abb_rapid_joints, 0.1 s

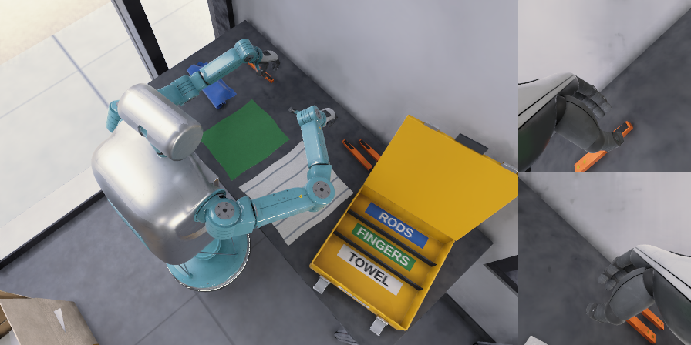R joints 82 30 -78 84 42 -72 63, 642 -163 85, 0 -1 -100, 99 -11 0, 35, tips 15 22 124, 21 73 125, 4 73 125. L joints 63 13 -30 65 22 -74 16, 692 185 80, 0 1 -100, -100 9 0, 38, tips 15 -20 124, 21 -73 126, 4 -73 126. Torso joints 263. Base. Camera -9 -535 1339, 24 30 -92, 71 -70 -4
T_ROB_R: MoveAbsJ [81.8,30.1,-78.5,83.7,41.9,-72.3,62.9], vmax, fine, tool0;
T_ROB_R: g_MoveTo 35.5;
T_ROB_R: Set_thumb [15.4,22.4,124.1];
T_ROB_R: Set_index [20.9,72.8,125.1];
T_ROB_R: Set_middle [4.2,72.8,125.1];
T_ROB_L: MoveAbsJ [62.8,12.7,-29.7,65.5,22.3,-74.0,16.1], vmax, fine, tool0;
T_ROB_L: g_MoveTo 37.6;
T_ROB_L: Set_thumb [15.4,-20.5,124.2];
T_ROB_L: Set_index [20.7,-73.2,125.6];
T_ROB_L: Set_middle [3.8,-73.1,125.6];
Set_torso [263.3];
Set_base [0.0,0.0,0.0];

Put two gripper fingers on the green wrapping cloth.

T_ROB_R: MoveAbsJ [81.2,33.1,-77.6,82.4,42.8,-69.8,59.5], vmax, fine, tool0;
T_ROB_R: g_MoveTo 35.1;
T_ROB_R: Set_thumb [15.4,21.6,124.1];
T_ROB_R: Set_index [20.9,71.5,125.1];
T_ROB_R: Set_middle [4.1,72.2,125.1];
T_ROB_L: MoveAbsJ [62.3,13.8,-28.8,65.2,22.7,-72.9,15.6], vmax, fine, tool0;
T_ROB_L: g_MoveTo 37.5;
T_ROB_L: Set_thumb [15.3,-20.7,124.2];
T_ROB_L: Set_index [20.8,-73.0,125.6];
T_ROB_L: Set_middle [3.8,-72.9,125.6];
Set_base [-0.1,0.2,0.0];
